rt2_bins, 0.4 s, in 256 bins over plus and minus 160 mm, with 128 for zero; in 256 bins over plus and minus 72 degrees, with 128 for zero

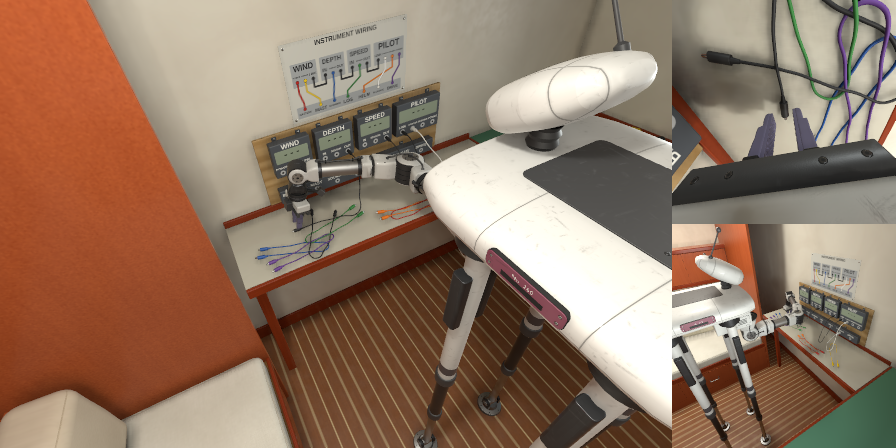R 766 342 845, 7 17 -98, -100 -5 -8, 25. Base. Camera -188 524 1705, 69 -24 -68, -42 -90 -11

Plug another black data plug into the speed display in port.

0 129 132 106 127 128 128 197 128 128 128
